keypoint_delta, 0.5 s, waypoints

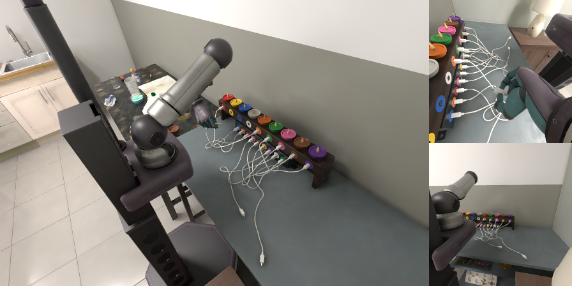R -77 669 904, 45 89 5, 10 0 -100, 2, tips 17 35 106, 19 58 109, 7 45 63, -10 43 56, -22 42 51. Base. Camera 801, -9 65 75, 99 13 0

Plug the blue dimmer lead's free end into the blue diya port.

R573528516475500542490500557t503523484i506477481m500500501r500500500l500500500 B500500500
